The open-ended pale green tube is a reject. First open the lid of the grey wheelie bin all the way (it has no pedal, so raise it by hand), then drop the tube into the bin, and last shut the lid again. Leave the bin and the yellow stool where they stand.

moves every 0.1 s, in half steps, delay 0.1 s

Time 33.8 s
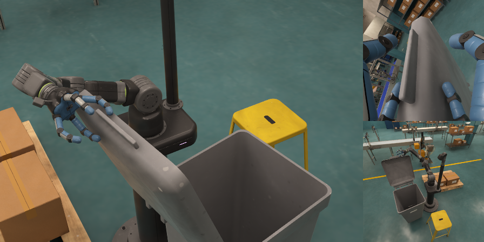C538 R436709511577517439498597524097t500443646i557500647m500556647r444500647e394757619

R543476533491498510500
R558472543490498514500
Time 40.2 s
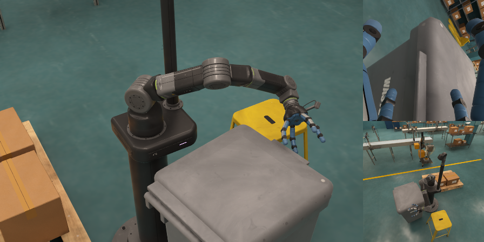C538 R607822623520536409406480471150t500417647i584500647m500583647r417500647e523758641

R516390543500482500500
R513394538500484500500
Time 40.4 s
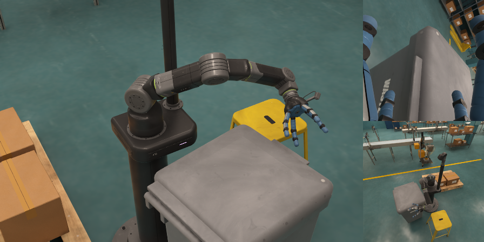C538 R608814627526536410408480466150t500414647i586500647m500586646r414500647e521753642

R511414531500486500500
R507438522500490500500
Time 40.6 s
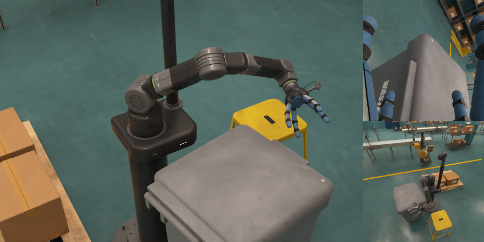C538 R610805630530536412410480462150t500414647i586500647m500586646r414500647e518749643

R505464514
hold
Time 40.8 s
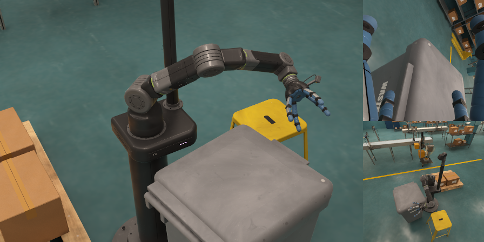C538 R610800632532536412411480459150t500414647i586500647m500586646r414500647e516746644

hold
hold
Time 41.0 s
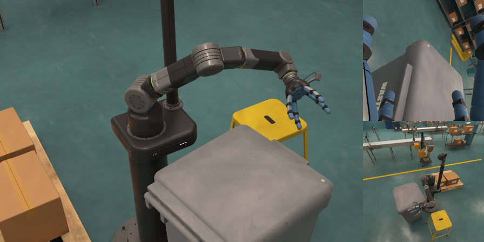C538 R610799632532536413411480459150t500414647i586500647m500586646r414500647e516745644

hold
hold
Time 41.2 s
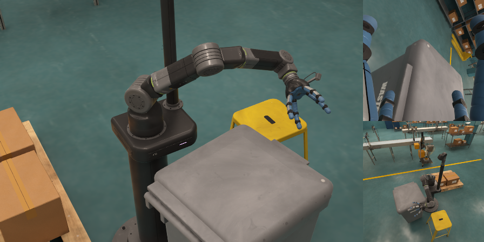C538 R610799632532536413411480459150t500414647i586500647m500586646r414500647e516745644

hold
hold
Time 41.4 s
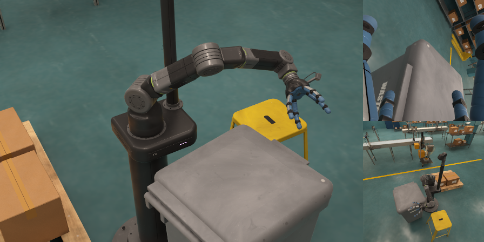C538 R610799632532536413411480459150t500414647i586500647m500586646r414500647e516745644

hold
hold
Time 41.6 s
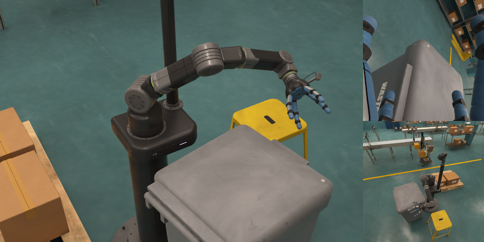C538 R610799632532536413411480459150t500414647i586500647m500586646r414500647e516745644

hold
hold
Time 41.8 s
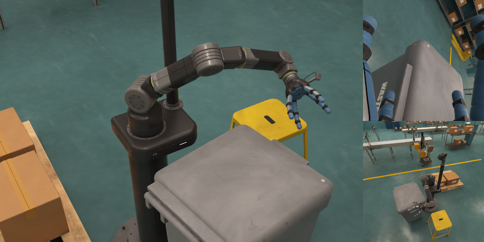C538 R610799632532536413411480459150t500414647i586500647m500586646r414500647e516745644

done
